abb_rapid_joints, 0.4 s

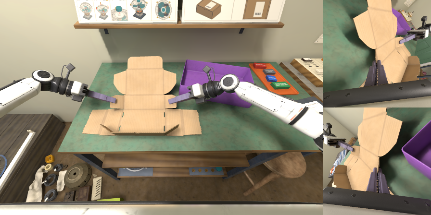R joints 56 40 -69 83 107 -46 -2, 551 -51 49, 19 78 -60, 45 -61 -66, 3. L joints 58 51 -68 63 130 -68 -33, 556 238 52, 14 -80 -59, -47 -58 67, 3. Torso joints 352. Base. Head 0 52. Camera 145 0 515, 62 0 -78, 0 -100 0
T_ROB_R: MoveAbsJ [55.5,39.9,-68.9,82.5,107.3,-46.2,-2.3], vmax, fine, tool0;
T_ROB_R: g_MoveTo 3.1;
T_ROB_L: MoveAbsJ [57.7,51.4,-67.6,62.9,129.8,-67.5,-33.1], vmax, fine, tool0;
T_ROB_L: g_MoveTo 3.4;
Set_torso [352.5];
Set_base [0.0,0.0,0.0];
Set_head [-0.1,51.7];

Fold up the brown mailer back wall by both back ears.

T_ROB_R: MoveAbsJ [57.2,40.0,-69.5,84.3,103.6,-52.5,-35.3], vmax, fine, tool0;
T_ROB_R: g_MoveTo 0.0;
T_ROB_L: MoveAbsJ [58.1,52.7,-67.4,66.4,123.2,-70.5,-66.3], vmax, fine, tool0;
T_ROB_L: g_MoveTo 0.0;
Set_torso [351.4];
